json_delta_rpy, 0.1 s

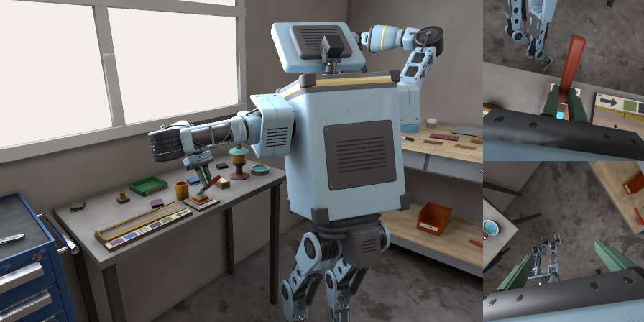R 398 -312 416, 0 0 -100, 0 -100 0, 110. L 194 441 96, -43 -25 -87, -50 87 0, 17. Base. Camera -920 588 584, 91 -24 -34, -26 -97 -3

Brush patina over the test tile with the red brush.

{"left": {"position": {"x": -4.9, "y": -3.0, "z": 0.3}, "grip": 0.07}}
